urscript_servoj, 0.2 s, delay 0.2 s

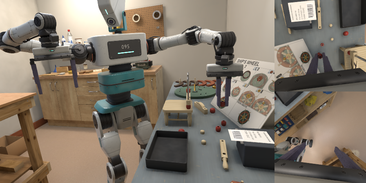R joints 27 106 -6 127 -65 98 -146, 284 -389 246, 0 0 -100, 0 -100 0, 128. L joints 98 20 -109 50 -73 84 -17, 617 206 118, -1 0 -100, -70 -71 1, 19. Torso joints 365. Base. Camera 1086 -444 392, -86 45 -25, 48 87 -9
servoj([0.4761, 1.8554, -0.1057, 2.2167, -1.1346, 1.7124, -2.5484]) # right
rq_move(0) # right
servoj([1.7174, 0.3461, -1.8976, 0.8707, -1.2797, 1.4588, -0.2947]) # left
rq_move(217) # left
set_torso([0.365])
set_base([0.000, 0.000, 0.0000])

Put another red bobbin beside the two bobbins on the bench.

servoj([0.4775, 1.8554, -0.1078, 2.2166, -1.1346, 1.7125, -2.5489]) # right
servoj([1.5479, 0.2938, -1.9140, 0.7417, -1.3252, 1.3223, -0.3496]) # left
rq_move(255) # left
